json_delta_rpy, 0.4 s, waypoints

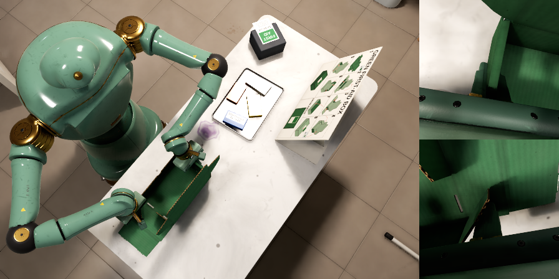R 489 -224 759, 7 -1 -100, 2 -100 1, 0. L 564 51 760, 48 2 -88, 0 -100 -2, 9. Base. Camera 794 -154 2093, -19 23 -95, 79 62 -1

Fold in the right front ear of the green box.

{"right": {"position": {"x": 33.1, "y": 38.4, "z": -1.4}, "rotation": {"roll": 0.1, "pitch": 3.3, "yaw": 0.0}}, "left": {"position": {"x": 2.5, "y": 4.0, "z": -11.7}, "rotation": {"roll": 2.7, "pitch": -1.8, "yaw": 0.6}, "grip": 0.04}}
